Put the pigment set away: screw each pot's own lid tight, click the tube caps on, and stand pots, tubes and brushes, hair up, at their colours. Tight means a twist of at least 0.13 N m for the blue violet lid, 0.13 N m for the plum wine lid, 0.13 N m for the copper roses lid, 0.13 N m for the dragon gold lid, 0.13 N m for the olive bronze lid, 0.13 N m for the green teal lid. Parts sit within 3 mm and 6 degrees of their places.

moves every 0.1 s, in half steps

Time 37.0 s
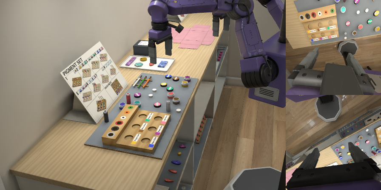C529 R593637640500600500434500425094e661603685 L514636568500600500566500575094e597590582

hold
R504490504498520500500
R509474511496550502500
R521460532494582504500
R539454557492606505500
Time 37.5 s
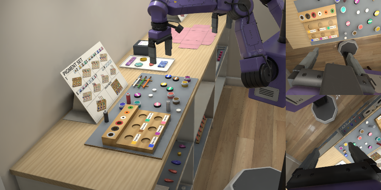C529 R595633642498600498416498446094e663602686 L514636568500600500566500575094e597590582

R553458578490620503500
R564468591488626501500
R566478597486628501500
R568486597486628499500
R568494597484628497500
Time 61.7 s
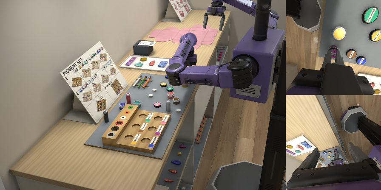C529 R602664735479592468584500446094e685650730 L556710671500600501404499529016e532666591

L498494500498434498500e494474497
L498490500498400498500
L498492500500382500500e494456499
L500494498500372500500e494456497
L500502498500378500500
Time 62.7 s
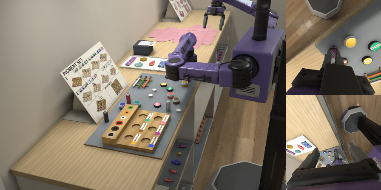C529 R602664735479592468584500446094e685650730 L556710671500600501406500466016e531660590

L498532500498612500500e508554501
L498532500498614500500e508554499
L498532500498616500500e510554499
L496532500498616498500e510554497
L496532500498610498500e510550497
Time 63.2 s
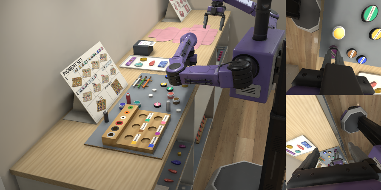C529 R602664735479592468584500446094e685650730 L556710671500600501408499539016e533667591

L496532500498582500500e508542497
L496532500498550500500
hold
hold
hold
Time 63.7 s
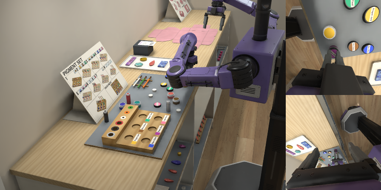C529 R602664734479592468584500446094e685650730 L556710671500600501426499567016e533670591

hold
L494510499
L494494499498500500500
L494490499498488500500
L496490500500476500531
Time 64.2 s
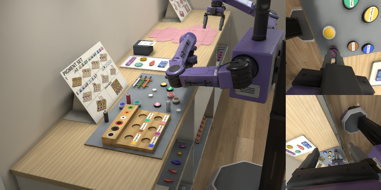C529 R601664735479592468584500446094e685650730 L556710671500600500427500568016e533669591

L498492498500476500500
hold
hold
L500502500
L500512500e504516500
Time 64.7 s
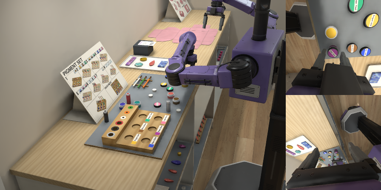C529 R601664735479592468584500446094e685650730 L555709671500600500419500559047e532667591

L500522500
L500522500
L500514500500500500460
L500506500500500500460
L500502500500500500463
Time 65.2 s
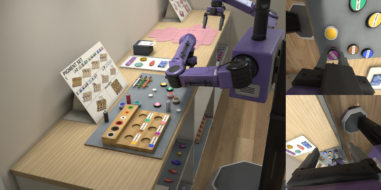C529 R601664735479592467584500446094e685650730 L555712671500600500419500559037e533670591

hold
L500498500
L500482500
L498460496500496500500
L492436479500470500500
L481422455500438500500e470426460
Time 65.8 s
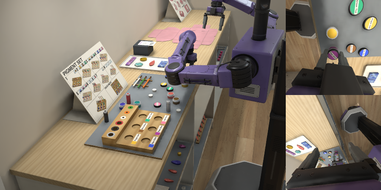C529 R601664735479592467584500446094e685650730 L555707670500600500417500556037e532665590

L465424421500414500500e459422423
L451436389500404500500e457428388
L441452364498400500500e460438364
L437466352498398498500e470448347
L435476347496398498500e483456339
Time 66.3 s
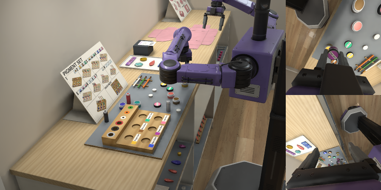C529 R601664735479592467584500446094e685650730 L546695650500600501400500497037e524652569

L436484345496398498500e498464333
L436490345496398498500e513470336
L436494345498398500500e528482334
L436498345498398500500
L436502345498398500500
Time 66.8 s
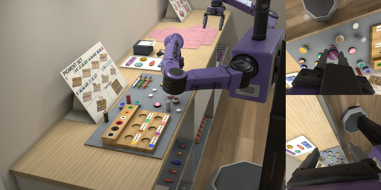C529 R601664735479592467584500446094e685650730 L531693617500600501430501428037e526647536

L434504345498398500500
L434508345498398500500
L434510345498398498500
L436514345498398498500
L436516345496398498500
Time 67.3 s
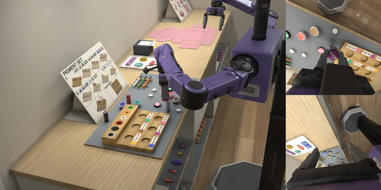C529 R601664735479592467584500446094e685650730 L517694587500600501492501400037e540649509

L436520345496398500500
L433524347496398500500
L435530349498398500500
L442532362498398500500
L452534382498398500500
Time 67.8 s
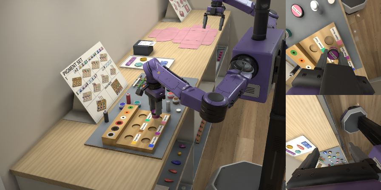C529 R601664735479592467584500446094e685650730 L506699561501600501552501415037e556654495

L464530411498406500500
L475526437498418500500
L484516464498444500500
hold
hold
